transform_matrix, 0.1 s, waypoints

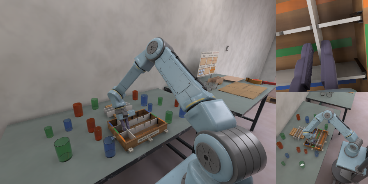R 502 40 42, -45 0 -89, -1 100 0, 13. Base. Camera -4 315 476, 76 -54 -35, -58 -82 1
matrix: -0.892 -0.006 -0.451 0.502 -0.005 1.000 -0.003 0.040 0.451 -0.001 -0.892 0.042; gripper: 0.013
base: 0.000 0.000 0.000

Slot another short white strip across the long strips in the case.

matrix: -0.890 0.000 -0.456 0.502 -0.001 1.000 0.001 0.040 0.456 0.002 -0.890 0.072
